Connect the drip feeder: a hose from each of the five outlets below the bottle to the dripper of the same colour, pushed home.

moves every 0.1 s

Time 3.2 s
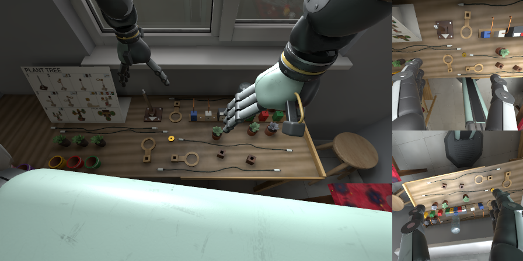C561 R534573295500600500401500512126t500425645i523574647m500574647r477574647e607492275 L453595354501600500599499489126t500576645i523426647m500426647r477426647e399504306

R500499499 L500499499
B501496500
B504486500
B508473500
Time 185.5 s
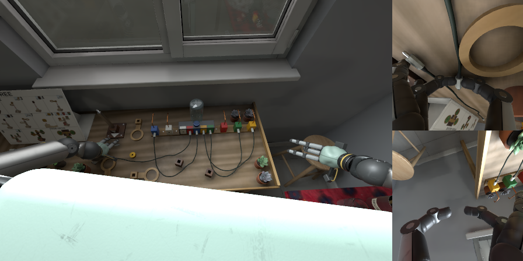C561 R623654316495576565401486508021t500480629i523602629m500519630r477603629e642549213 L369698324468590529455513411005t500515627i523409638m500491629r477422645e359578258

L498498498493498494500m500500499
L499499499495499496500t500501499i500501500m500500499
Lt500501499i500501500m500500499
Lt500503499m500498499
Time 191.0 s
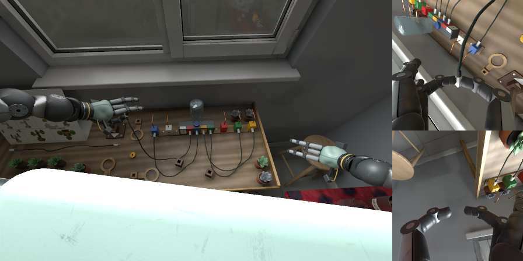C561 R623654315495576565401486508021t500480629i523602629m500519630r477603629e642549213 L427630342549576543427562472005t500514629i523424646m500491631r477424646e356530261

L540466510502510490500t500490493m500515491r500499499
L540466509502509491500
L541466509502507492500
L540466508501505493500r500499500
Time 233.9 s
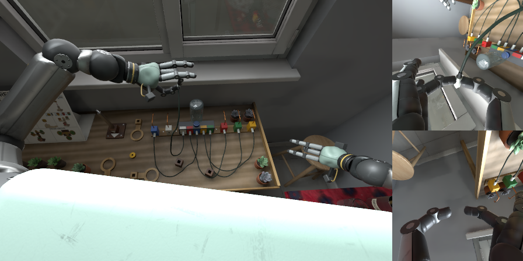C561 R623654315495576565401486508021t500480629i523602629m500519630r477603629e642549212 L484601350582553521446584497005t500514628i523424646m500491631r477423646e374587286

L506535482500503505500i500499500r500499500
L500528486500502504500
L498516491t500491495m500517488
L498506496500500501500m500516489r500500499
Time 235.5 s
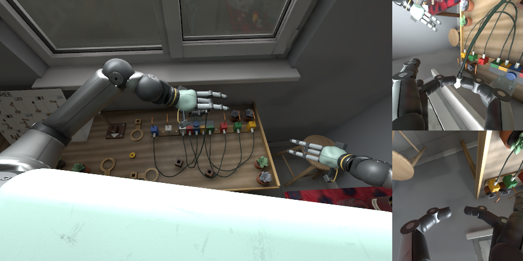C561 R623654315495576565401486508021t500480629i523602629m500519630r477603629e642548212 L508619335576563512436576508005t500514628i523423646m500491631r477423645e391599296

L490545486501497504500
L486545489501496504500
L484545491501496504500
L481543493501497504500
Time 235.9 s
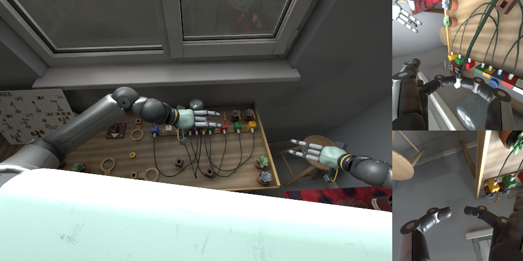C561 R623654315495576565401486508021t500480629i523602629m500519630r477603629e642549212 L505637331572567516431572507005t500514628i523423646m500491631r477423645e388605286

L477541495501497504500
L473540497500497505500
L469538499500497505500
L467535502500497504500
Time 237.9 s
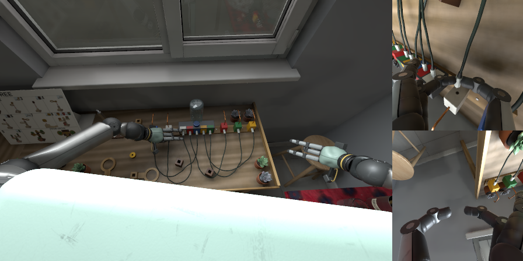C561 R623654315495576565401486508021t500480629i523602629m500519630r477603629e642549213 L460689341555581522418557494005t500514628i523423646m500491631r477423645e377604270

L498499505497496500500
L498499504497496500500
L498499505
L498499506
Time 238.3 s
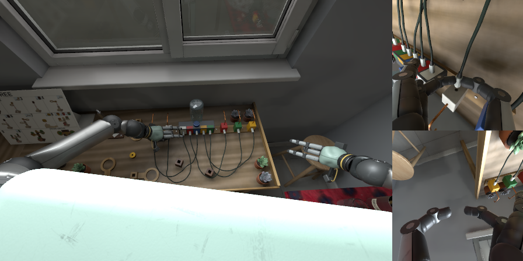C561 R623654315495576565401486508021t500480629i523602629m500519630r477603629e642549212 L460689343554581522419557488005t500514628i523423646m500491631r477423645e378604272

L499499505
L499499504
L499499503
hold
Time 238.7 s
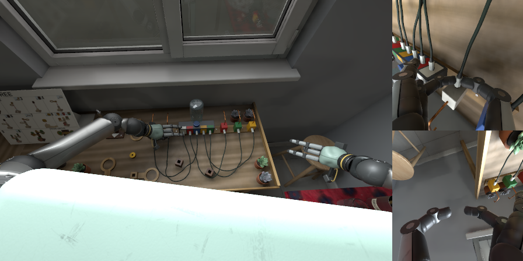C561 R623654315495576565401486508021t500480629i523602629m500519630r477603629e642549212 L459689345554581522419557488006t500514628i523423646m500491631r477423645e379604273

L499499502t500489494m500519486
Lt500487493m500522484
Lt500486491m500524481
Lt500484489m500526478
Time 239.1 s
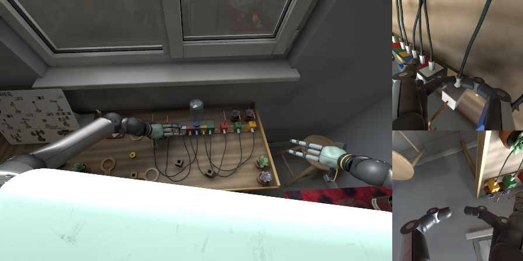C561 R623654315495576565401486508021t500480629i523602629m500519630r477603629e642549213 L459689346554582522419557488005t500514628i523423646m500491631r477423645e379604273

Lt500482487m500530473
L499498503
L498498505m500530474
L498497506
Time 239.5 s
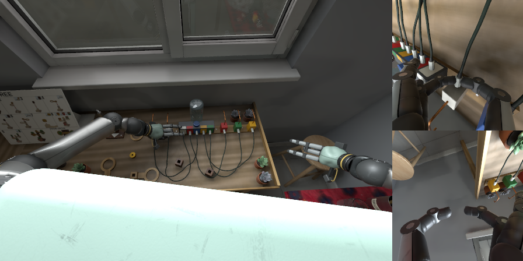C561 R623654315495576565401486508021t500480629i523602629m500519630r477603629e642549213 L459689346554582521419557488005t500514628i523423646m500491631r477423645e380604274

L498497507
L498497508
L498497509
L498496510
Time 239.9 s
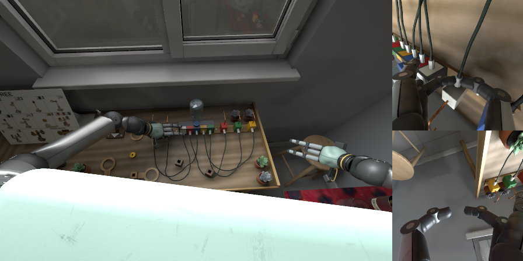C561 R623654315495576565401486508021t500480629i523602629m500519630r477603629e642549213 L459689347554582521418557488005t500514628i523423646m500491631r477423645e380605275

L497496510
L497496510
hold
hold
L498495511
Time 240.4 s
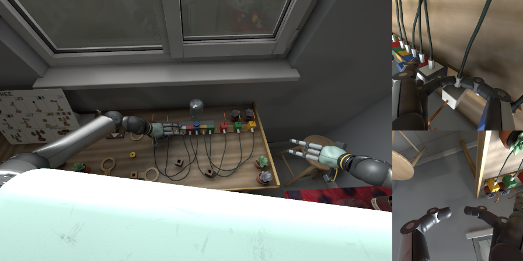C561 R623654316495576565401486508021t500480629i523602629m500519630r477603629e642549213 L459689347554582521418557488005t500514628i523423646m500491631r477423645e380605275

hold
L498495510
hold
hold
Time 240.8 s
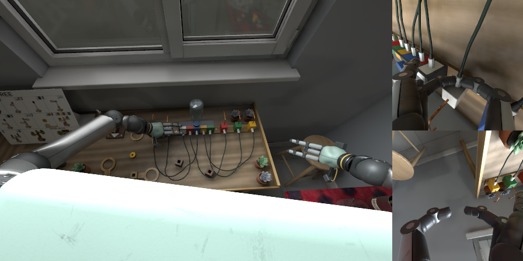C561 R623654316495576565401486508021t500480629i523602629m500519630r477603629e642549213 L459689348554582521418556488005t500514628i523423646m500491631r477423645e381605275

L498496505
L499498501
L499499499
L499500497
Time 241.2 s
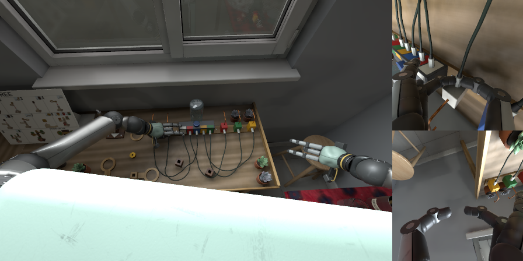C561 R623654315495576565401486508021t500480629i523602629m500519630r477603629e642549213 L459689348554582522419557488005t500514628i523423646m500491631r477423645e380605274

L500500496
Lt500485490i500501500m500526479r500501501
Lm500525480
Lt500483488m500527477
Lt500486491m500523483
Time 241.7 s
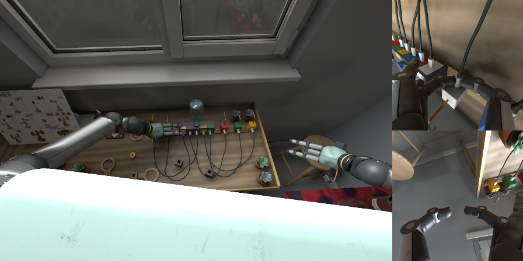C561 R623654315495576565401486508021t500480629i523602629m500519630r477603629e642548212 L460689347554581522419557488005t500514628i523424646m500491631r477423645e380605274

Lt500495497m500509495r500499500
Lt500501500m500501500
Lm500499500
Lt500501500
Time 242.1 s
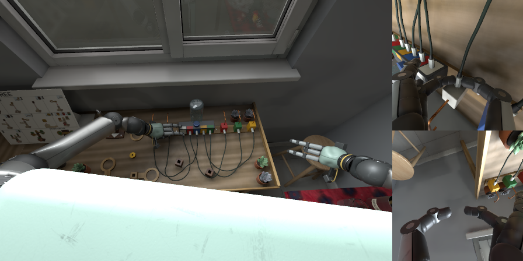C561 R623654315495576565401486508021t500480629i523602629m500519630r477603629e642549212 L460689347554581522419557488008t500515629i523424646m500489632r477422645e380605274

L499500498t500501499m500500499
Lt500503499m500498499r500501500
Lt500507500i500491496m500492498r500492496
Lt500509500i500483491m500490498r500484491
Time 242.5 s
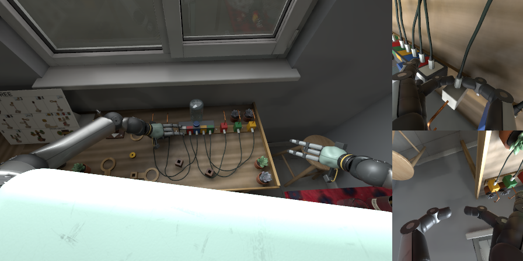C561 R623654315495576565401486508021t500480629i523602629m500519630r477603629e642549212 L460689347554581522419557488015t500518628i523420644m500485631r477419644e380605274

Lt500510501i500481489m500493499r500481488
Lt500508501i500484489m500498500r500484489
Lt500506501i500489492r500489492
L496498499i500493494r500493494
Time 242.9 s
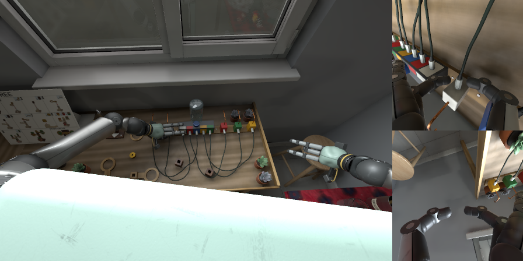C561 R623654315495576565401486508021t500480629i523602629m500519630r477603629e642549213 L460689346554581522419557488026t500525629i523401632m500481630r477400632e380605274

L493492494i500495496
L489484487t500501500r500498498
L486475479500501501500
L486469473500504503500t500498500
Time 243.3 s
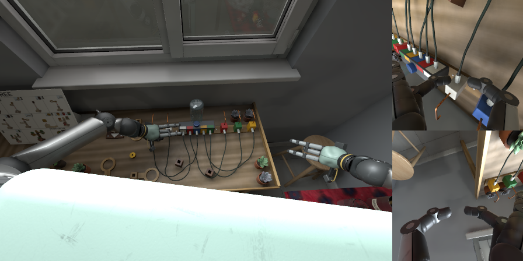C561 R623654315495576565401486508021t500480629i523602629m500519630r477603629e642549212 L456681340553582521418556489027t500526629i523397629m500481630r477398629e374600270

L482473472502511509500t500495500
L477480474504517515500t500494500
L476485476505520518500
L476487478506519517500
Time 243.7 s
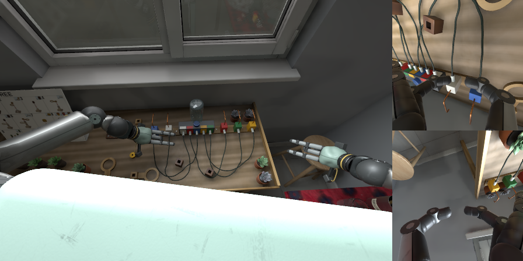C561 R623654315495576565401486508021t500480629i523602629m500519630r477603629e642549213 L446673329538591516408536514022t500521629i523397629m500481630r477397629e367588269

L481490482505516513500
L486492487504512509500
L492495493503506505500
L497499497
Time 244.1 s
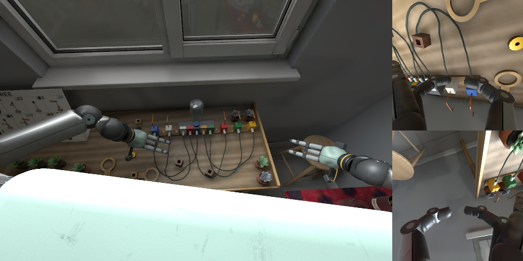C561 R623654315495576565401486508021t500480629i523602629m500519630r477603629e642549213 L441670325529594516407524528021t500520629i523397629m500481630r477397629e364583269

hold
hold
hold
Lt500506507i500504503m500494506r500504503
Lt500523517i500513510m500477516r500513510
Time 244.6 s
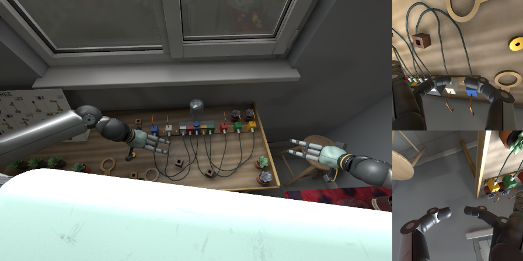C561 R623654315495576565401486508021t500480629i523602629m500519630r477603629e642549213 L441671325529594516407524528026t500523632i523400631m500479633r477399630e364583269

Lt500540518i500522514m500457517r500522515
Lt500548511i500524514m500452510r500524515
Lt500535503r500519510
Lt500522498
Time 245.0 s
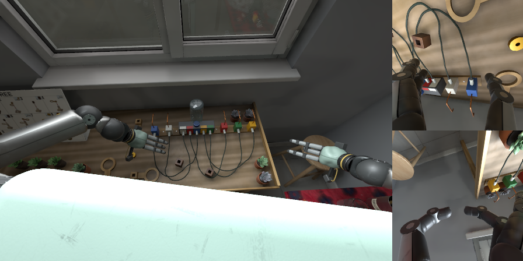C561 R623654315495576565401486508021t500480629i523602629m500519630r477603629e642549213 L441671325529594516407524528121t500569647i523423646m500430648r477423646e364583269

Lt500510497i500504502m500494499
hold
Rt500500501m500500501
Rt500494507i500496503m500506506r500496503
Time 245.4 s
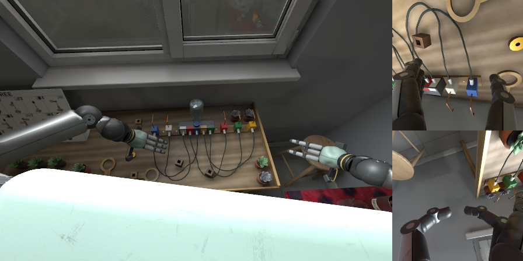C561 R623654315495576565401486508021t500480629i523602629m500519631r477603629e642549213 L441671325529594516407524528126t500575645i523426647m500426647r477426647e364583269

Rt500479516i500488510m500523516r500487510
Rt500458518i500478515m500543517r500478515
Rt500452511i500476515m500548510r500476515
Rt500465504i500481510r500481510
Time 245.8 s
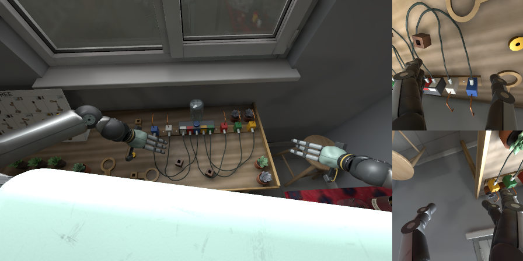C561 R623654315495576565401486508106t500440648i523581644m500563649r477581644e642549213 L441671325529594516407524528126t500575645i523426647m500426647r477426647e364583269

Rt500478497m500518497
Rt500490497m500506498
hold
R498499498500499500500t500499499i500497500m500498500r500498500 L498499499500501500500t500498500i500502500m500502500r500502500
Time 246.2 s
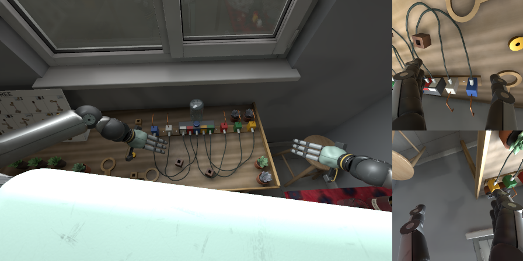C561 R623654315495576565401486508126t500426645i523575647m500574646r477574647e642549213 L441671324529594516407524528126t500575645i523426647m500426647r477426647e364583269

R492501494498495500500t500504499i500494500m500495500r500495500 L489499496500504500500t500495500i500506500m500505500r500505500
R483504489495489499500t500508500i500491500m500491500r500492500 L478499493501507501500t500492500i500509500m500508500r500508500
R473506484493482497500t500510500i500490500m500490500r500490500 L466499490501511502500t500490500i500510500m500510500r500510500
R466508480491478496500t500510500i500490500m500489500r500489500 L458498487502514503500t500490499i500510499m500510499r500511499
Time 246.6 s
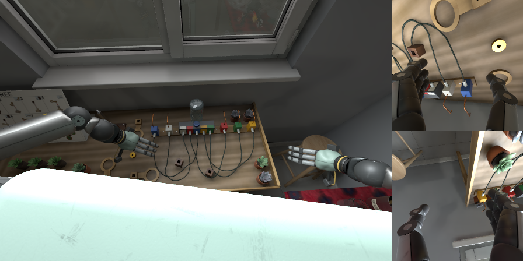C561 R614657310485581557401489489111t500434645i523564647m500563647r477564647e642548213 L430670321529595513411522540112t500566645i523436647m500436647r477436647e360575266

R463509478490476495500t500508500i500489500m500489500r500489500 L454498487502516503500t500492499i500510499m500510499r500511499
R462509478490475495500t500507500i500489500m500489500r500490500 L453498486502516503500t500493499i500510499m500510499r500511499
R462509478491475494500t500506500i500489500m500489500r500489500 L452498486503516503500t500494500i500511500m500510500r500511500
R462510477491475492500t500506500i500490500m500495500r500490500 L452498486503517502500t500493500i500506500m500510500r500506500
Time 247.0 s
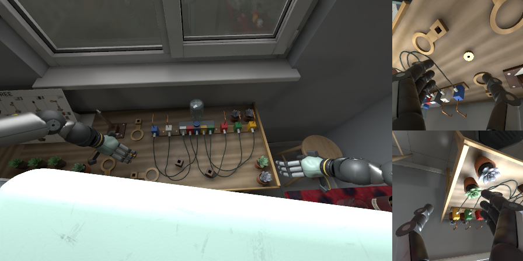C561 R598661300476590537411494455091t500442646i523551647m500551647r477551647e644550218 L409669315527596510423516562092t500558645i523449646m500448647r477449646e355557261

R462510477492475492500t500507500i500496500m500495500r500496500 L453498486503516502500t500493500i500506500m500505500r500506500
R462511478493475492500t500508499i500496500m500496500r500496500 L453498486503516502500t500491500i500504500m500504500r500504500
R464514479494477491500t500502500i500500499m500499500r500500499 L451498485503516502500t500498500i500502500
R470518483495481492500t500507500i500494500m500495500r500494500 L452498485504516502500t500488501i500509500m500509500r500509500
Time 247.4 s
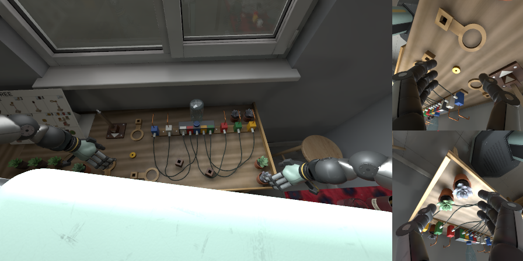C561 R582668290478596520432499427082t500448645i523547647m500547647r477547647e644556231 L389669309526596507440510579081t500552645i523453646m500453647r477454646e355541260

R481521489497488495500t500499500i500499500m500499500r500499500 L452498485504516502500t500501500i500502500m500501500r500501500
R493520495499495498500t500503499 L453498486504516502500t500497500
R499512497t500504500i500499500m500498500r500498500 L453498486504517502500t500499499m500497500
Rt500517499i500492500m500492500r500492500 L453498485504517502500i500498500
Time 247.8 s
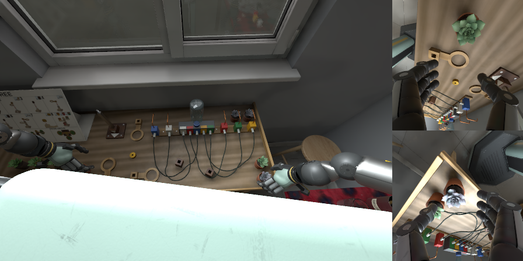C561 R579674288480597516437500422078t500450645i523545647m500546647r477545647e643561238 L370668304525597506459505591077t500549645i523455646m500455647r477455646e356533260

Rt500502500i500501500m500501500r500501500 L455502486504515501500
Rm500502500 L460508487503513501500
L476515492502508500500
L491519497501503500500
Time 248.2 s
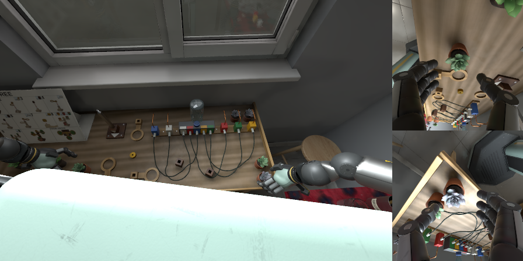C561 R579674288480597516437500422073t500454645i523545647m500545647r477545647e643561239 L354671300526597506477501597075t500547645i523454646m500454647r477455646e356535260

L499513499
R501500499
hold
hold
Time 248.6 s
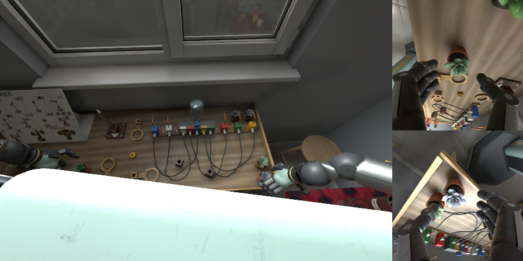C561 R579675288480597516437500422075t500453645i523546647m500546647r477546647e643561239 L354675299525597505477500597075t500547645i523454646m500454647r477455646e355539260

hold
hold
hold
R501500500
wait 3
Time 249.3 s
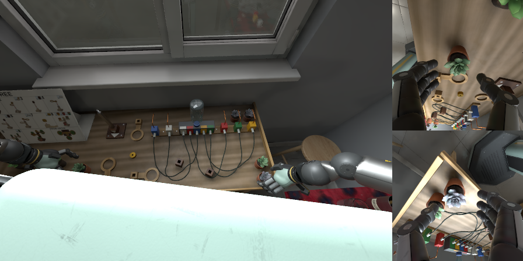C561 R579675289480597516437500422075t500453645i523546647m500546647r477546647e643561239 L354675299525597505477500597075t500547645i523454646m500454647r477455646e355539260

R500506501
R500512503e498505511 L500501498
R500518503e498506514 L499508498
R500520502t500501500i500499500m500498500r500499500 L498517497t500498500i500502500m500502500r500502500
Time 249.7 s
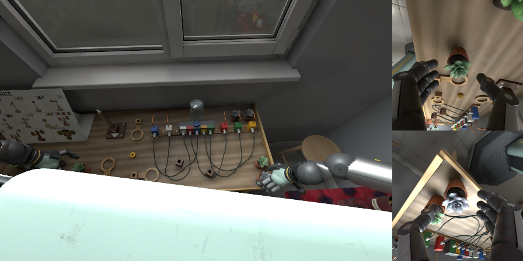C561 R579680290480597516437500422075t500453645i523546647m500546647r477546647e643563242 L353677299525597505477500597075t500547645i523454646m500454647r477455646e355540260

R500521499t500505500i500495500m500495500r500495500 L499523497t500495500i500505500m500505500r500506500
R500519498t500508500i500492500r500492500 L500525498
R500515499t500505500i500495500m500495500r500495500 L500521499t500495500i500505500m500505500r500505500
R500511499t500504500i500495500m500495500r500495500 L500515499t500495500i500505500m500505500r500505500
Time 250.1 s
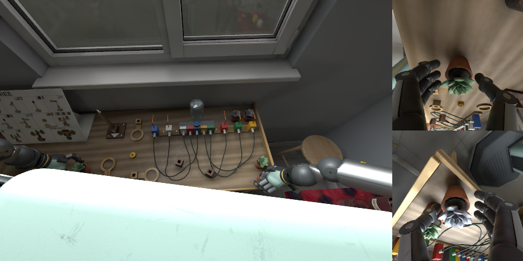C561 R579688290480597516437500422065t500458645i523540647m500541647r477540647e641567246 L353687299526597505477501597066t500543645i523459646m500459647r477460646e355551259

R501506499t500504500i500496500m500495500r500496500 L500508500501500501500t500495500i500505500m500505500
Rt500502500i500498500m500499500r500498500 Lt500499500i500501500m500501500r500501500
Rt500507499i500497499m500498499r500497499 Lt500495500i500503500m500502500r500503500
Rt500502500i500498500m500497500r500497500 Lt500498500m500503500
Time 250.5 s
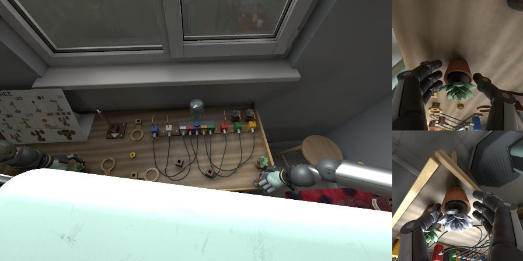C561 R579689290480597516437500422058t500462645i523537646m500537646r477537647e641568247 L353688299525597506477500597059t500539645i523463646m500462647r477463646e355553259

Rt500505500i500495500m500495500r500495500 Lt500495500i500505500m500505500r500505500
Rt500505500i500495500m500495500r500495500 Lt500495500i500505500m500505500r500505500
Ri500495500m500495500r500495500 Li500505500m500505500
Rt500499500i500495500m500495500r500495500 Lt500495500i500505500m500505500r500505500
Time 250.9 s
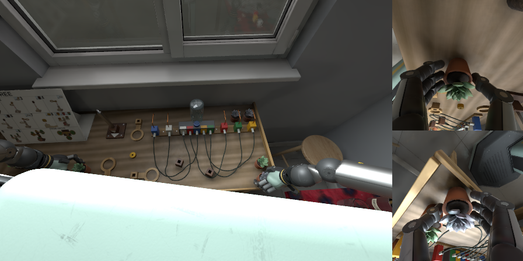C561 R579689290480597516437500422049t500465645i523532646m500532646r477532647e641568247 L353688299525597506477500597050t500535645i523468646m500467647r477468646e355553259

Ri500495500m500495500r500495500 Lt500501500i500505500m500505500r500504500
Ri500495500m500501500r500495500 Lt500501500i500505500m500500499r500504500
Ri500495500m500501500r500495500 Li500505500r500504500
Ri500495500r500495500 Li500505500r500504500
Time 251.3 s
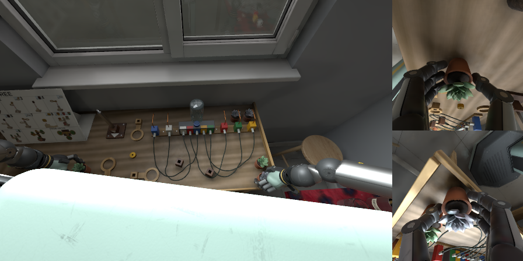C561 R579689290480597516437500422051t500463645i523526646m500532647r477526647e641568247 L353688299525597506477500597050t500536645i523473646m500467646r477472646e355553259

Ri500495500r500495500 Li500505500r500504500
Ri500499500r500495500 L501499499i500505500m500499500r500504500
Ri500501500r500495500 Li500505500r500501500
Rr500495500 Li500505500r500499500
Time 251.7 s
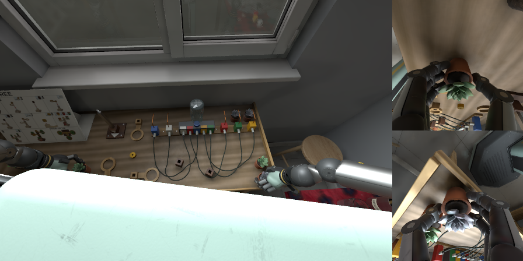C561 R579689290480597516437500422051t500463645i523525647m500532647r477520647e641568247 L353688299525597506477500597051t500536645i523478647m500467646r477475646e355553259

Rr500495500 Li500505500
Rr500495500 Lt500499500i500501500r500501500
Rr500495500 Lt500494499i500501499m500502500r500503499
Rt500502500i500499500m500499500r500499500 Lt500490498i500503498m500504500r500505499
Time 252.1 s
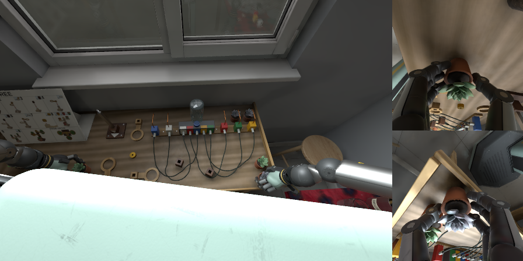C561 R579689290480597516437500422051t500463645i523526647m500532647r477517647e641568247 L353688299525597506477500597050t500535645i523479647m500467646r477475646e355553259

Rt500507499i500497499m500497499r500498499 Lt500488498i500505498m500505500r500506499
Rt500511498i500494499m500495499r500496498
Rt500512498m500494499r500495498 Li500506499m500505500r500507499
Rt500511498i500493499r500494498 Lt500490498
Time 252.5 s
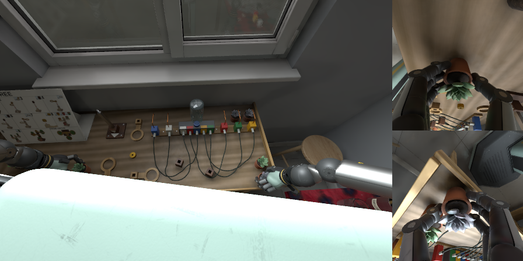C561 R579689290480597516437500422047t500465645i523524646m500530646r477516647e641568247 L353688299525597506477500597047t500534645i523480646m500468646r477475646e355553259

Rt500511498m500494499r500493498 Lm500505499
Li500506498
Rr500494498
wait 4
L501498499
hold
hold
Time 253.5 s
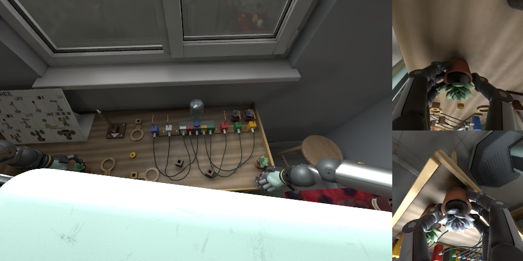C561 R579689290480597516437500422047t500465645i523524647m500530646r477516646e641568247 L353688299525597506477500597047t500534645i523480646m500469646r477475647e355553259

hold
R500492499 L500491499
R500484499 L501482499
R499475500 L503473499
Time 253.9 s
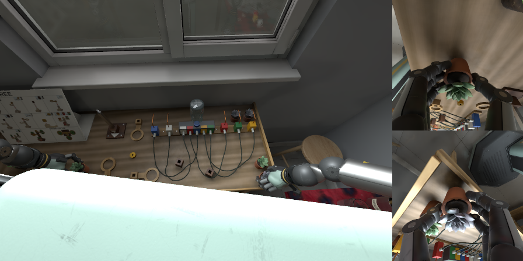C561 R579685290480597516437500422047t500465645i523524647m500530646r477516646e642567245 L354683299525597506477500597047t500534645i523480646m500469646r477475647e355549259

R495469502500499500500 L508468500
R480472505500497500500 L522472505
R465481510500496500500 L538481510
R458490517500495500500 L547490512
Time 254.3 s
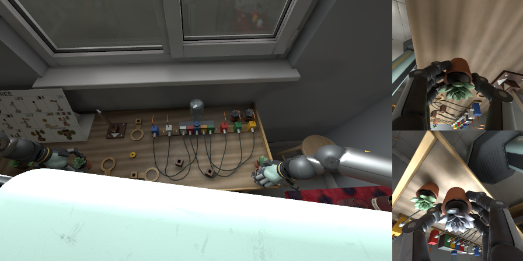C561 R567674294479597515441500419047t500465645i523524647m500530646r477516646e641565249 L365673302525597506477500597047t500534645i523480646m500469646r477475647e355537261

R457496524500494500500e482515551 L549496513
R464499532500493500500e480511551 L550499513
R473499540500493500500e477508547 L550499512
R481499545500494500500e478504541 L551498511
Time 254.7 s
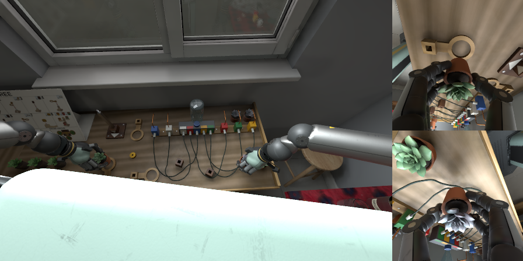C561 R553674308478597513449500414047t500465645i523524647m500530646r477516646e633571269 L387674308525597506477500597047t500534645i523480646m500469646r477475647e355542260

R487499547500494500500 L551498512
R491499548500494501500 L551499512
R492501549500494501500 L551499513
R493509542500495500500 L551498512500501500500
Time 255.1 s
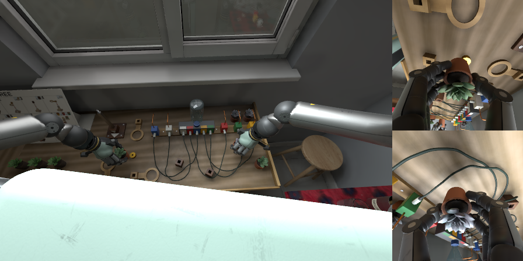C561 R549675330476597511457500410047t500465645i523524647m500530646r477516646e623572283 L409674313525597506477500597047t500534645i523480646m500469646r477475647e355557260

R495519532500496500500 L550498512
R497526518 L551499513e515550514
R500528504 L551499513
R501522498 L551498512
